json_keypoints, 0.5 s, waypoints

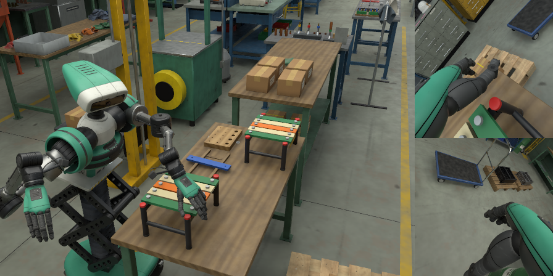R 286 -576 305, 0 1 -100, 70 -71 0, 96, tips 15 -12 123, 21 106 124, 4 106 125, -13 107 122, -28 104 102. L 611 -211 190, 0 0 -100, -94 34 0, 36, tips 71 -82 88, 23 -135 104, 3 -130 120, -17 -107 120, -36 -75 105. Base. Camera 1175 -1304 1179, -35 80 -48, 92 39 -2
{"right": {"points": [286.2, -577.3, 425.3, 245.9, -535.0, 305.5, 327.0, -618.0, 305.1], "thumb": [15.0, -12.0, 123.1], "index": [21.1, 105.7, 124.2], "middle": [4.0, 106.3, 125.3], "ring": [-12.5, 106.7, 121.6], "little": [-28.1, 104.4, 102.2]}, "left": {"points": [610.2, -211.6, 310.5, 584.4, -201.9, 190.4, 637.1, -221.1, 190.6], "thumb": [70.9, -81.8, 87.9], "index": [22.7, -135.4, 104.4], "middle": [3.4, -130.5, 120.3], "ring": [-16.9, -106.8, 120.3], "little": [-36.5, -75.0, 105.1]}, "base": [0.0, 0.0, 0.000]}

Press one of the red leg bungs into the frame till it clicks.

{"right": {"points": [286.3, -577.3, 425.3, 246.0, -535.0, 305.5, 327.1, -617.9, 305.1], "thumb": [14.9, -12.0, 123.1]}, "left": {"points": [610.2, -211.6, 310.6, 601.4, -208.0, 190.5, 620.2, -214.9, 190.6], "thumb": [48.5, -72.3, 88.7], "index": [16.6, -68.2, 128.6], "middle": [4.1, -58.5, 110.9], "ring": [-13.4, -69.5, 115.5], "little": [-34.5, -82.0, 104.0]}, "base": [-0.1, 0.1, 0.000]}
